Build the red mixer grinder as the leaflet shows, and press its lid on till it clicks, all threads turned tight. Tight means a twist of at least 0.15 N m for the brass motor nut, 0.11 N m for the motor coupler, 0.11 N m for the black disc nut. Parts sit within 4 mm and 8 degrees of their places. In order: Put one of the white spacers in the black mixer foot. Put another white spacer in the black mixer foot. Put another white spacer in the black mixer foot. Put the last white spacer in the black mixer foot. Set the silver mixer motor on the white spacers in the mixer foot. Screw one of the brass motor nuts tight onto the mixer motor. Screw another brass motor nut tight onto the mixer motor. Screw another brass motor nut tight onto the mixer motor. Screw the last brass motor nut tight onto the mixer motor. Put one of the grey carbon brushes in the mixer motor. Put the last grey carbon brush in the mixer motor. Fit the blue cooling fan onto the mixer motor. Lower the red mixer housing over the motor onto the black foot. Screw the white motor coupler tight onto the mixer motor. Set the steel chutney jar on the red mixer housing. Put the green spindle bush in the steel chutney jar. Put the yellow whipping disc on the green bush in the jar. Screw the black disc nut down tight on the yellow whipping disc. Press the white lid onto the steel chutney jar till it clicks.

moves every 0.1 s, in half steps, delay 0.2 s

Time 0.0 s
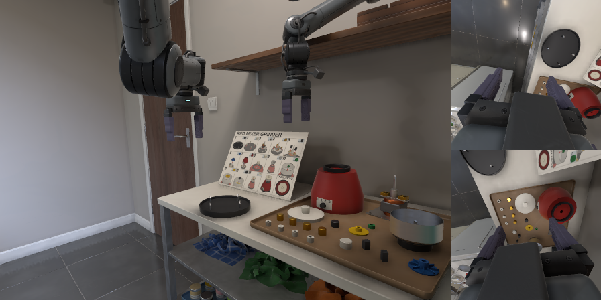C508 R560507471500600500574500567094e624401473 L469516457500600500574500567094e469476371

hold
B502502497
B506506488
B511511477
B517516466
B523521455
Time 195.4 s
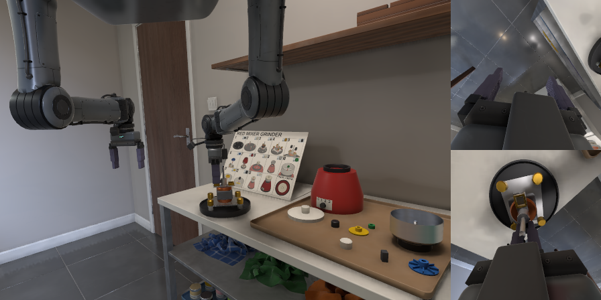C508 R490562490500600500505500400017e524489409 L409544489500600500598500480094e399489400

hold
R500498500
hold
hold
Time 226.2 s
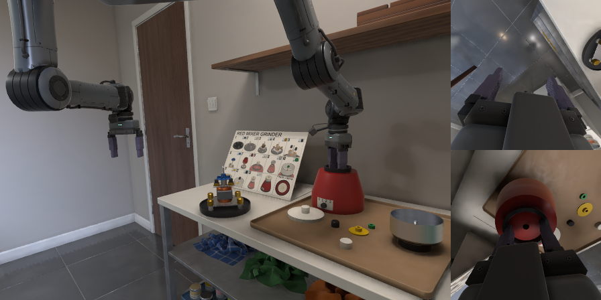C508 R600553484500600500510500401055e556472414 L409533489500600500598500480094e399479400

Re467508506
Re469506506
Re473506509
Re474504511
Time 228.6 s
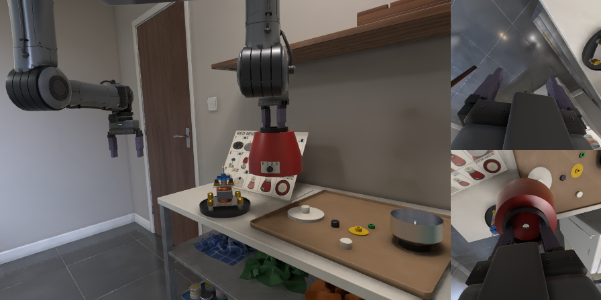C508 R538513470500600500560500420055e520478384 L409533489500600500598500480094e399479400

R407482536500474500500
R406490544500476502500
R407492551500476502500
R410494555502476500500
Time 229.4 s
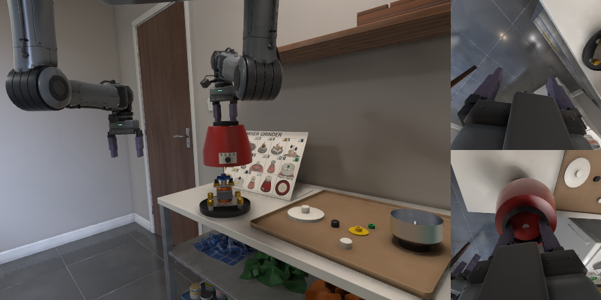C508 R499508488500600500584500446055e519479402 L409533489500600500598500480094e399479400

hold
hold
hold
hold
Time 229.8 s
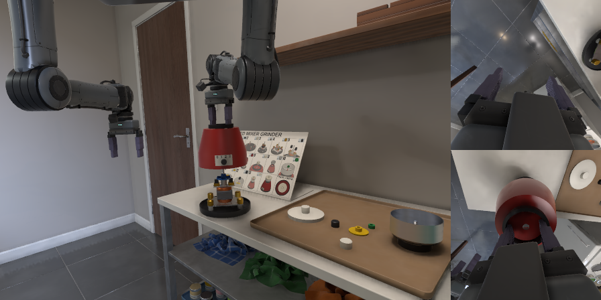C508 R496510490500600500586500448055e519479405 L409533489500600500598500480094e399479400

hold
hold
hold
hold
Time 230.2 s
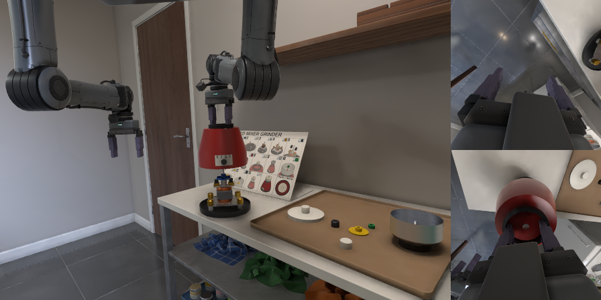C508 R496510490500600500586500448055e519479405 L409533489500600500598500480094e399479400

hold
hold
hold
hold
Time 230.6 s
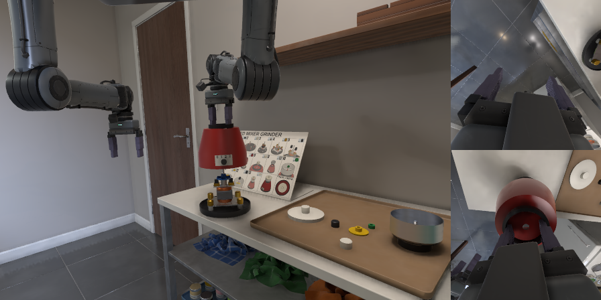C508 R496510490500600500586500448055e519479405 L409533489500600500598500480094e399479400

hold
hold
R500500502
R500502502
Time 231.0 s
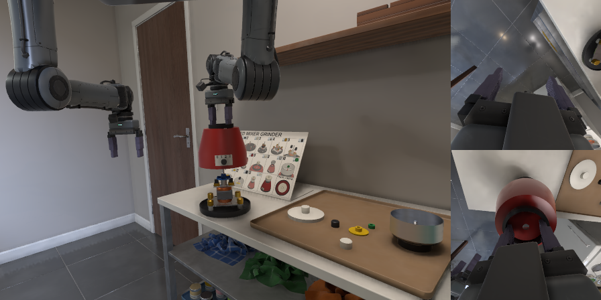C508 R496510490500600500586500448055e519479405 L409533489500600500598500480094e399479400

R502512500
R502524500
R500532500
R498538500
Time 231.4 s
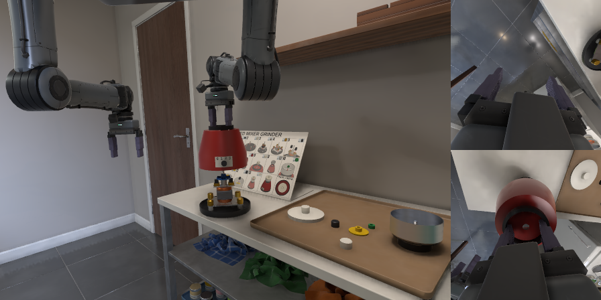C508 R497512490500600500586500448055e519479405 L409533489500600500598500480094e399479400

R500552500
R500564500
R500568500
R500568498
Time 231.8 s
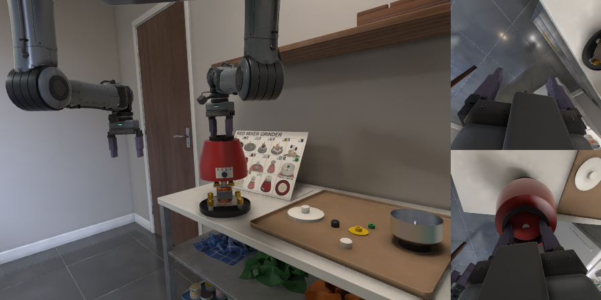C508 R496523490500600500586500448055e521479404 L409533489500600500598500480094e399479400

R502566498
R500562500
R500548502
R500536500
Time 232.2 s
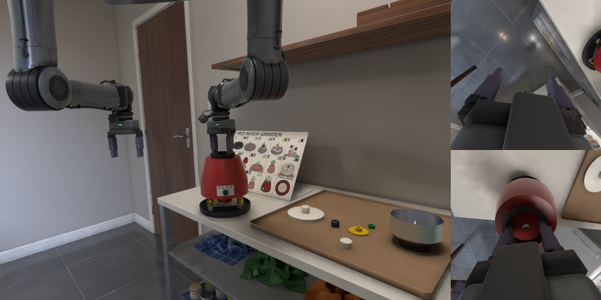C508 R496540490500600500586500448055e523479404 L409533489500600500598500480094e399479400

R500528500
R500526500
R502522502
R502518500
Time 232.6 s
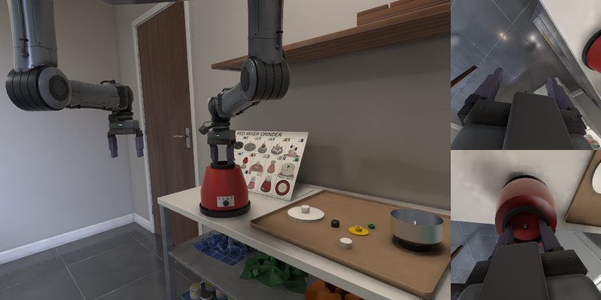C508 R496547490500600500586500448055e524479404 L409533489500600500598500480094e399479400

R500508500
hold
hold
hold
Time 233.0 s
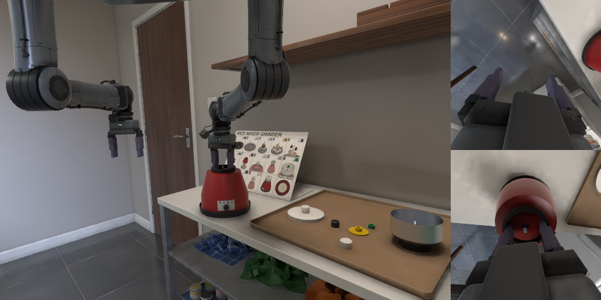C508 R496550490500600500586500448055e524479405 L409533489500600500598500480094e399479400

hold
hold
R500502500500500500490
hold
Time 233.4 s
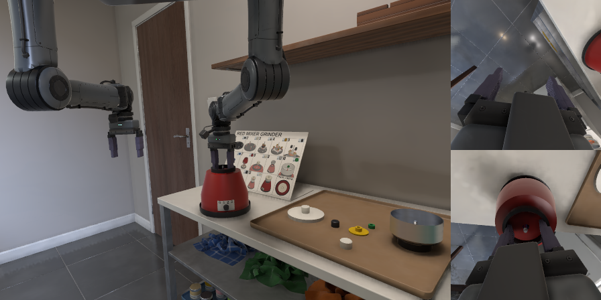C508 R496550490500600500586500448055e524479405 L409533489500600500598500480094e399479400

hold
hold
hold
hold
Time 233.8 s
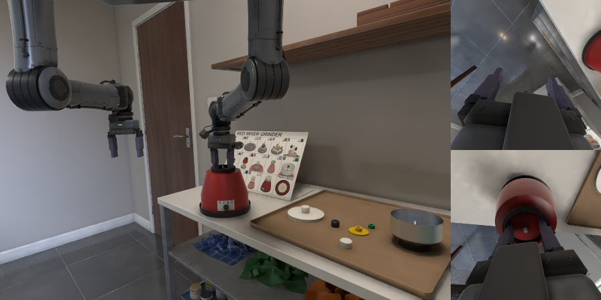C508 R496550490500600500586500448051e524479405 L409533489500600500598500480094e399479400

hold
hold
R500472500
R504450497500498500503
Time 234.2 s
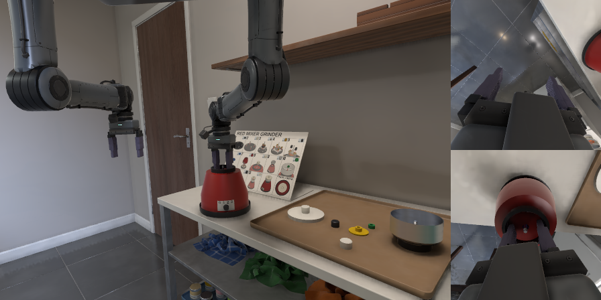C508 R496550490500600500586500448045e524479405 L409533489500600500598500480094e399479400

R525456475500492500500
R549476450500486500500
R563494431498480500500
R570504428498478500500
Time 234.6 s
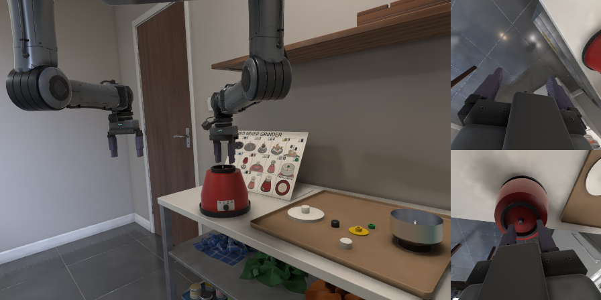C508 R500542486500600501588500452045e524479401 L409533490500600500598500480094e399479400

R572510427500478500500
R572516425500478500500
R570524426500478500500
R569530430500478500500
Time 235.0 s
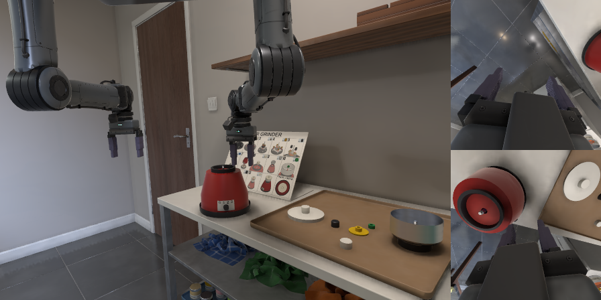C508 R518544468500600500595500469048e526477379 L409533489500600500598500480094e399479400

R567534430500478500500
R567536430500480498500
R567538430500480498500e518484458
R569538432500480500500e521484464
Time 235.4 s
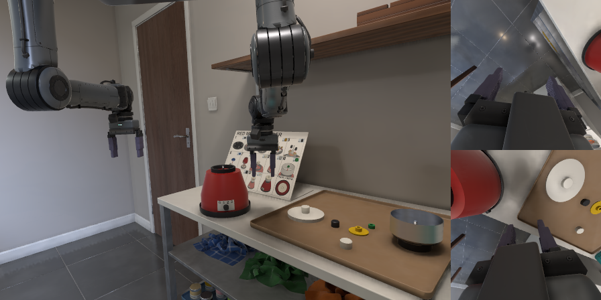C508 R531550455499600500599501483048e525474369 L409533489500600500598500480094e399479400

R567538432500480500500e524484467
R567538430500480500500e532482468
R567538430498478500500e538480469
R567538430500478500500
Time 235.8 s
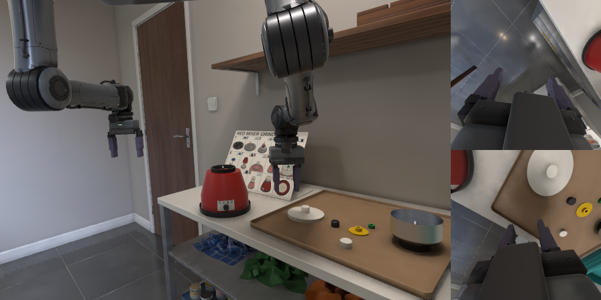C508 R548559437500600500600500501048e531469359 L409533489500600500598500480094e399479400

R567538432500480500500
R567538430500480500500
R567538432500480500500
R565538434500480500500
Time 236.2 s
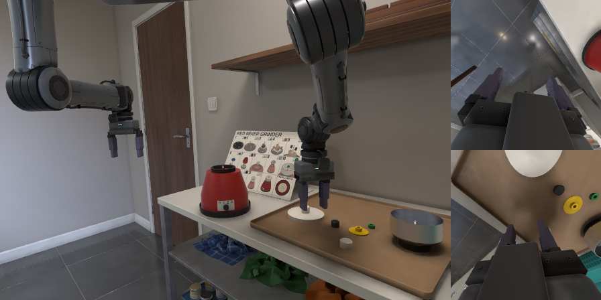C508 R561567424500600500599500515048e539466354 L409533489500600500598500480094e399479400

R551538448500484500500
R535536466500490498500
R516522484500494498500
R505506495
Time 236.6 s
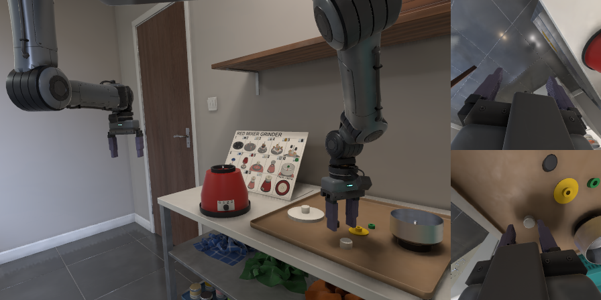C508 R573575411499600500596501528048e549461352 L409533489500600500598500480094e399479400

hold
hold
hold
hold
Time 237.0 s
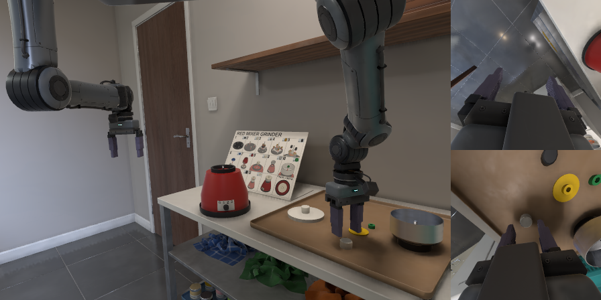C508 R575577410500600500595500530048e550461352 L409533489500600500598500480094e399479400

R498500500
hold
hold
hold
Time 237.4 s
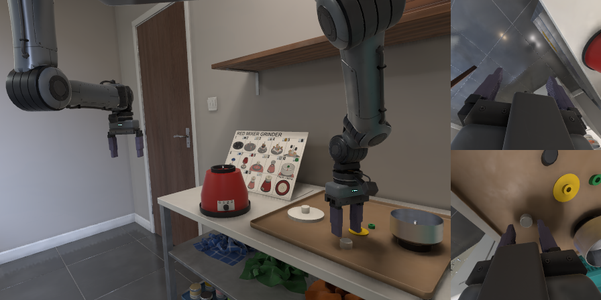C508 R574577410500600500595500530048e550461352 L409533489500600500598500480094e399479400

R500522502500500500496
R500542500
R500542502
R500530500
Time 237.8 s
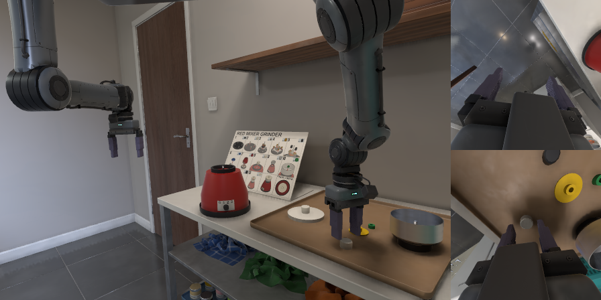C508 R574582410500600500595500530044e550462355 L409533489500600500598500480094e399479400

R502516500
hold
hold
R500498500500500500481
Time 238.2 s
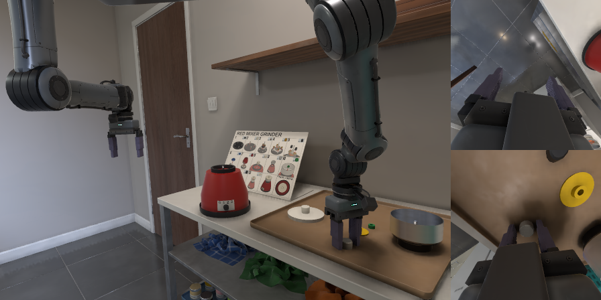C508 R575586410500600500595500530044e551464357 L409533489500600500598500480094e399479400

hold
R500500500
hold
hold
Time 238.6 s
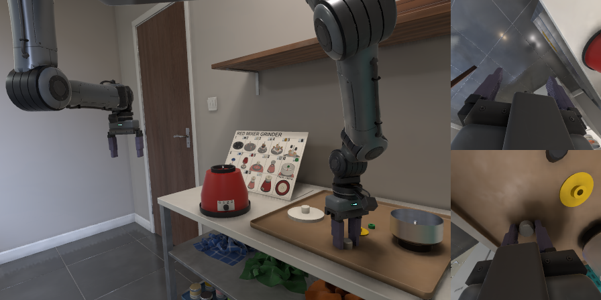C508 R575586410500600500595500530031e551464357 L409533489500600500598500480094e399479400

hold
R500500500500500500495
hold
hold
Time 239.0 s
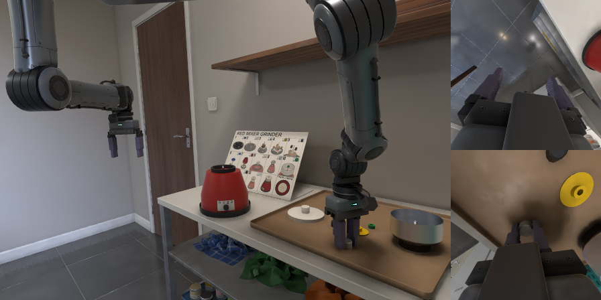C508 R575586410500600500595500530029e551464357 L409533489500600500598500480094e399479400

R500488500
R496472503500496500500
R477458523500468500500
R456448545500436500500
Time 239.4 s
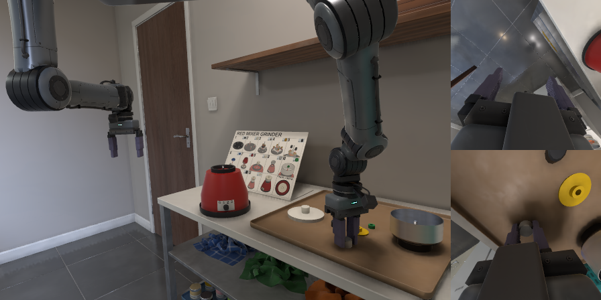C508 R574584410500600500595500530029e551463356 L409533489500600500598500480094e399479400

R442446563500416502500
R435452568500406502500
R432454572500402500500e551496541
R431456570500402500500e546502552
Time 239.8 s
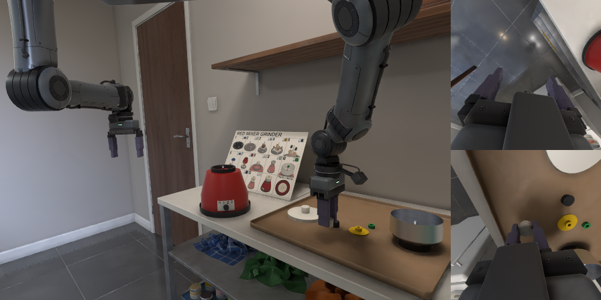C508 R564573421500600500569500573029e558459355 L409533489500600500598500480094e399479400

R430458572500402500500e542508564
R432458572500402500500e535512573
R432458572500402502500e524518582
R433460570498402502500e513522588
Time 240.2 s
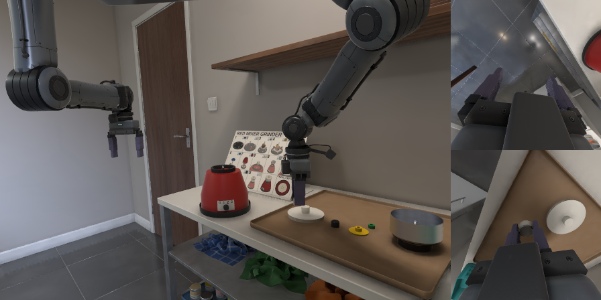C508 R549563436501600500500500600029e568459366 L409533489500600500598500480094e399479400

R433462570498402500500e500524593
R430462572500402500500e490524595
R430462572500402502500e481524598 L500500500
R433460570500402502500e473520603
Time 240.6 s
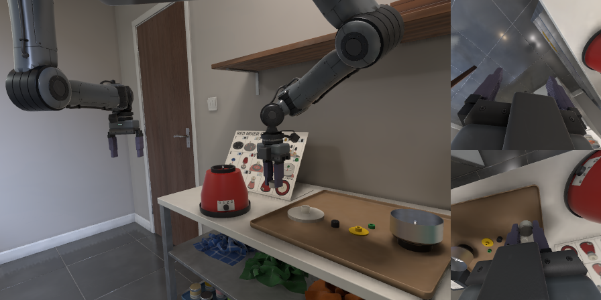C508 R534554452501600500431500572029e572464385 L409533489500600500598500480094e399479400

R432462572500402500500e477506616
R428464571500402500500e490482640
R430466572500402500500e499458653
R434470572498402500500e491444652
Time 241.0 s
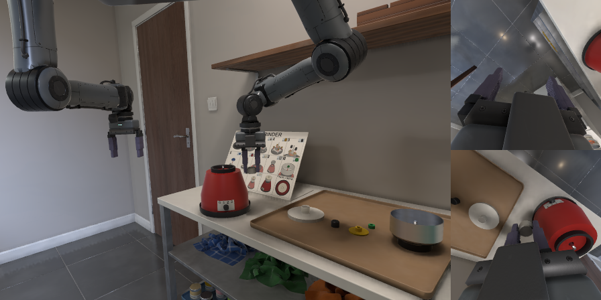C508 R516545469500600501400500495029e567466416 L409533489500600500598500480094e399479400

R435476570498402500500e477436644
R433480568500406502500e467432631
R446490558500420500500e460450592
R462502544500440500500e459476551
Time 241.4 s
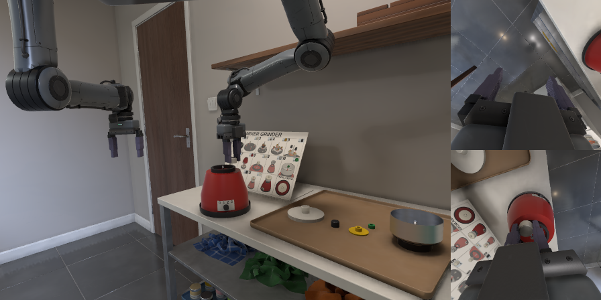C508 R504540483501600500424501435029e564456441 L409533489500600500598500480094e399479400

R477506521500468502500
R493502507500490500500
hold
hold
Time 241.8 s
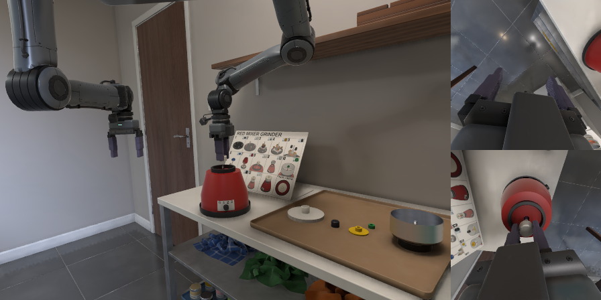C508 R497540491500600500453500412029e557449454 L409533489500600500598500480094e399479400

R498510500
R500522500
R500526498
R500524498
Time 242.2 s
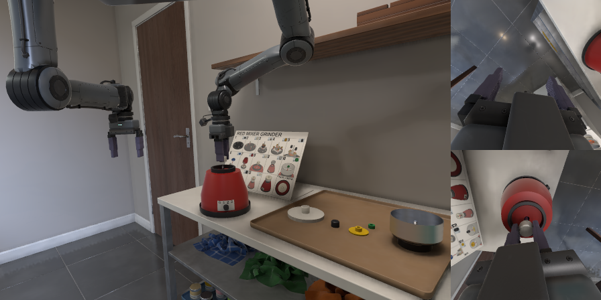C508 R497541491501600500453500412029e556449454 L409533489500600500598500480094e399479400

R500524500
R500524502
R500516500
hold
